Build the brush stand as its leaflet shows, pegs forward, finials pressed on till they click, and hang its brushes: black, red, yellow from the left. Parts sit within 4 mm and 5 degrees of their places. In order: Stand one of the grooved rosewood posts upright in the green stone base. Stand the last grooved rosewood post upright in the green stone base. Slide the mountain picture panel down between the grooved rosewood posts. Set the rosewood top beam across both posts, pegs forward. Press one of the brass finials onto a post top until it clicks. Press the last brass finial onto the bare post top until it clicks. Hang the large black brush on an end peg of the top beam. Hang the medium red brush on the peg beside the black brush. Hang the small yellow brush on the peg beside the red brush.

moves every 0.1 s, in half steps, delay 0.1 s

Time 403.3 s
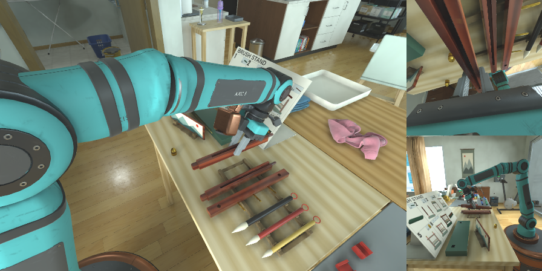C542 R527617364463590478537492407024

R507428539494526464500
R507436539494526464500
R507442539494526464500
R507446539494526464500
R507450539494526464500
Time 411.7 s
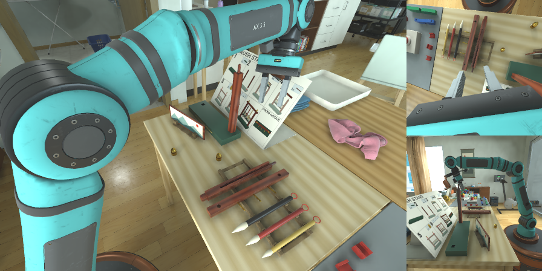C542 R551584371484591462420511559044

R527586442503544515500
R522596450501544514500
R517608459501542514500
R508616475500536512500
R502618489500526512500
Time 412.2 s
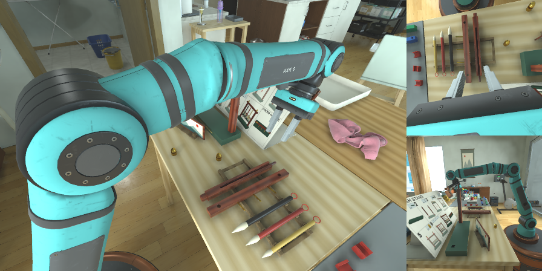C542 R557606359463589472444503583044

R493610500500516507500
R488598505500510504500
R485578503
R487558499
R490534497
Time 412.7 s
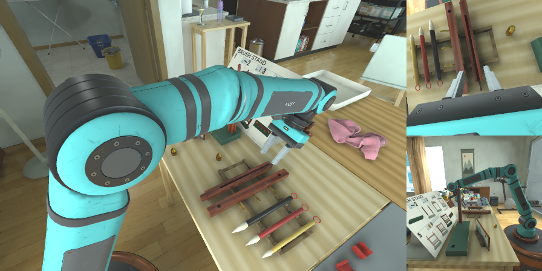C542 R555628359456586476453500588044

hold
hold
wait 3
R496498502
hold
hold
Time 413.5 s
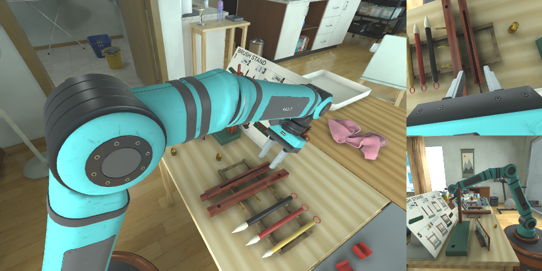C542 R555632359456587476453500588044

hold
R497496501
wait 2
R495516497
R491532495
R488546493
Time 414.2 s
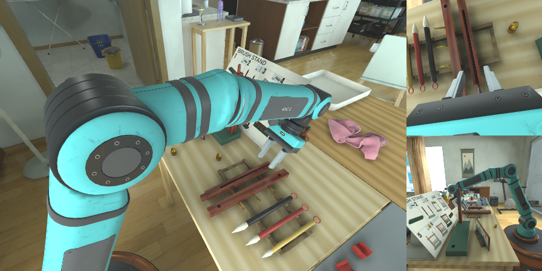C542 R554634359456587476453500588044

R487544495
R489538496
R492526498
hold
R497504498
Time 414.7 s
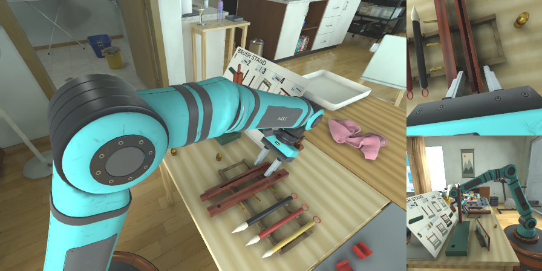C542 R552642358456586476453500588044

hold
hold
hold
R497498501500500500460
R497498501500500500460
R497498501500500500460
